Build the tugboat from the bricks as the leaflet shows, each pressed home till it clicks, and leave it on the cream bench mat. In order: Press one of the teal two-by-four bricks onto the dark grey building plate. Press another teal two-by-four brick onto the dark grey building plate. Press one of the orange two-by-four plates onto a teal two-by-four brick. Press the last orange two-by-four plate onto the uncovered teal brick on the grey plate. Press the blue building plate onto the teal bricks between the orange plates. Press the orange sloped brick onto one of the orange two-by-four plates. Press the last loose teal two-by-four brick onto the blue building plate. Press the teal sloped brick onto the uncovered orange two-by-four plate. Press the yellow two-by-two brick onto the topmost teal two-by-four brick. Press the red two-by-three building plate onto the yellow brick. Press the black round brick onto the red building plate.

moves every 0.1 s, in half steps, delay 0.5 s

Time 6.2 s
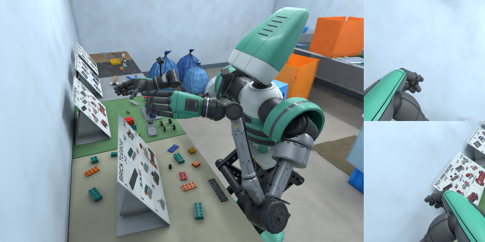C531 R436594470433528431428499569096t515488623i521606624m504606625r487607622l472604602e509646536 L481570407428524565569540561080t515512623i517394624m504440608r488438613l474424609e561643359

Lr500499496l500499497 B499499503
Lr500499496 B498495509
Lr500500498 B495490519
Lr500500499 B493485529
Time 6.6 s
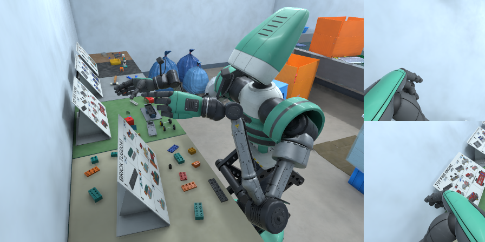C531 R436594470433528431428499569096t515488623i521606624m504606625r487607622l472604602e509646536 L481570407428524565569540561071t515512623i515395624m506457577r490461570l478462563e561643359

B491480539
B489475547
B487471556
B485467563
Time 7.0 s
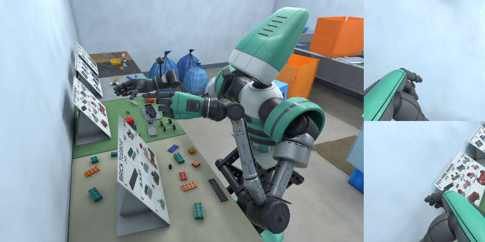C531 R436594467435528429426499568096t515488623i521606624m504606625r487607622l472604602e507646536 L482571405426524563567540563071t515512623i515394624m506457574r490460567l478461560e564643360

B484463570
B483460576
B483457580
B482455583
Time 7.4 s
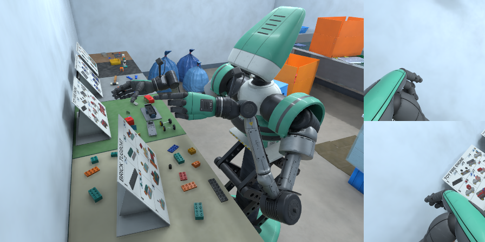C531 R438594458445528422418499557096t515488623i521606624m504606625r487607622l472604602e499646535 L492570403419524553558540571071t515512623i515394624m506457574r490460566l478461560e579643368

B482454585
R499500501 B481455587
B481455586
B482455585
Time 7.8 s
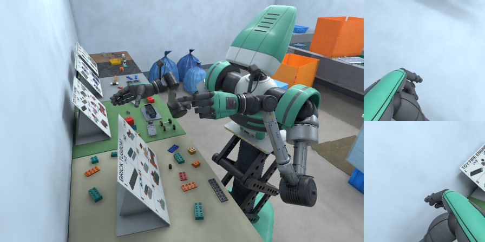C531 R443594444462528412408499539096t515488623i521606624m504606625r487607622l472604602e487646532 L508570401409524535542540581071t515512623i515394624m506457574r490460566l478461560e600643386

B483456582
B483459578
B483462573
B485465567
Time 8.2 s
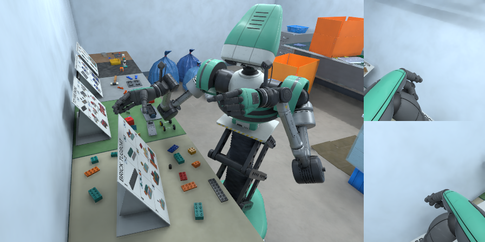C531 R453594429485528405401499515096t515488623i521606624m504606625r487607622l472604602e474646525 L525570404404524512521540589071t515512623i515394624m506457574r490460566l478461560e619643411

B486469560
B488473552
L499500498 B490477543
B492482534
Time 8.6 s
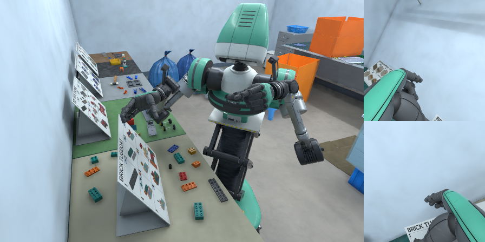C531 R465594417509528404400499490096t515488623i521606624m504606625r487607622l472604602e463646516 L542570410404524488498540592071t515512623i515394624m506457574r490460566l478461560e630643437

B494487524
B496493514
hold
hold
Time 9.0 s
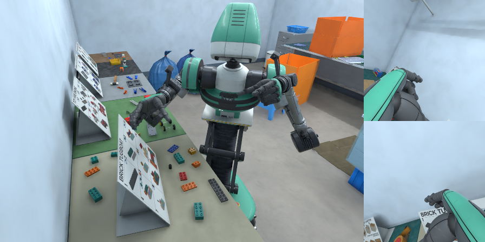C531 R474594412522528407403499477096t515488623i521606624m504606625r487607622l472604602e457646509 L551570416407524474485540590071t515512623i515394624m506457574r490460566l478461560e635643456

hold
hold
hold
hold
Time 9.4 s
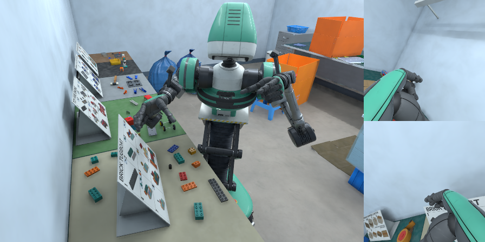C531 R476594411526528408404500473096t515488623i521606624m504606625r487607622l472604602e456646507 L553570418408525471482540590071t515512623i515394624m506457574r490460566l478461560e636643462

hold
hold
L498518498504508497500t500496501i500504501
L496540499507514493500t500490501i500509501
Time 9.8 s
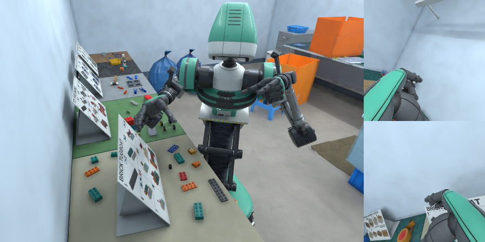C531 R476594410526528408404499473096t515488623i521606624m504606625r487607622l472604602e456646507 L553570417408524471482540590071t515512623i515394624m506457574r490460566l478461560e636643462

L493560495508522490500t500489501i500511501
L491570496510528488500t500487500i500513500
L491580494511532484500t500488500i500513500
L491586494511534482500t500488500i500513500
L489590494509534482500t500494500i500506500
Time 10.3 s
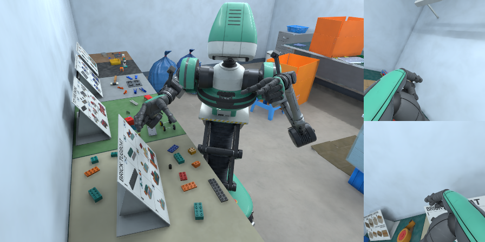C531 R476594410526528407404499473096t515488623i521606624m504606625r487607622l472604602e456646507 L553573417407526474486539591067t515510624i515397625m506457574r490460566l478461560e637645464

L487592494508534480500t501484499i501514499m500500498r500500498l501500498
L486592492506536480500t500497500i500502500m500499500r499500500l501500500
L486594492504536479500t500493499i500508499m500500499r500500499l500500499
L489596494504536479500t499504500i499495500m500500501r500500501l500500501
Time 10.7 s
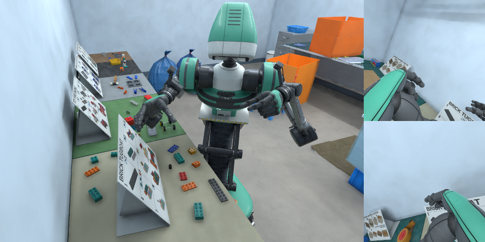C531 R476594410526528408404499473096t515488623i521606624m504606625r487607622l472604602e456646507 L551588417407537495508533594043t515494624i515414625m506457574r490460566l478461560e643647470

L487594494502534479500
L485594495500536480500
L485594497498536478500i500498501
L485594497498536478500
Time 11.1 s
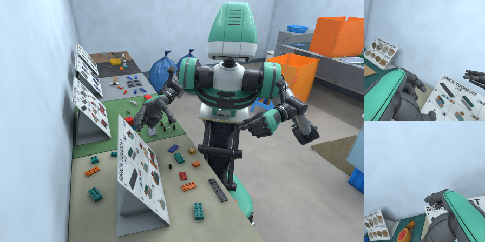C531 R476594410526528407404499473096t515488623i521606624m504606625r487607622l472604602e456646507 L549608417415548520535525590027t516483624i516424625m506456573r490460565l479461559e645648473

L485592497496534478500
L485592497494534481500
L485592497492534481500
L485590497492534481500
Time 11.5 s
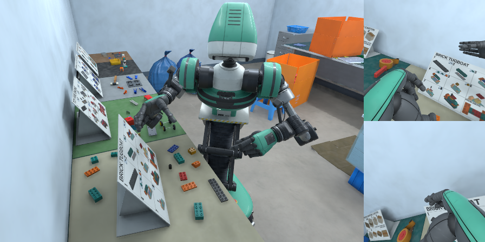C531 R476594410526528407404499473096t515488623i521606624m504606625r487607622l472604602e456646507 L546628417430559541560517578032t515486624i515421625m506456574r490460566l479461560e642648470

L485588499490534482500
L488582500491530485500
L490572500491524487500
L492556500494516491500
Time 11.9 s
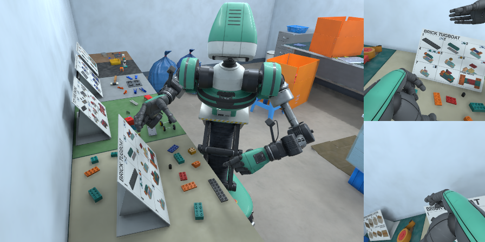C531 R476594410526528407404499473096t515488623i521606624m504606625r487607622l472604602e456646507 L544648416451569554579509560032t515486624i515420626m506456574r490460566l479461560e635647465

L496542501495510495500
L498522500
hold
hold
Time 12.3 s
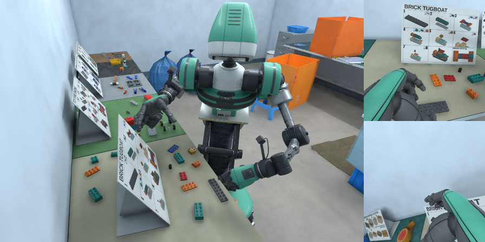C531 R476594410526528407404499473096t515488623i521606624m504606625r487607622l472604602e456646507 L542666416473576558592502540032t515486624i515420626m506456574r490460566l479461560e627646462

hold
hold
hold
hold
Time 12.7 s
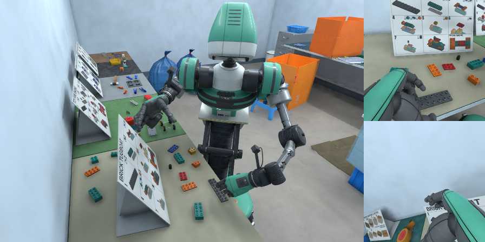C531 R476594410526528407404499473096t515488623i521606624m504606625r487607622l472604602e456646507 L541673416479579558594500534032t515486624i515420626m506456574r490460566l479461560e624647461

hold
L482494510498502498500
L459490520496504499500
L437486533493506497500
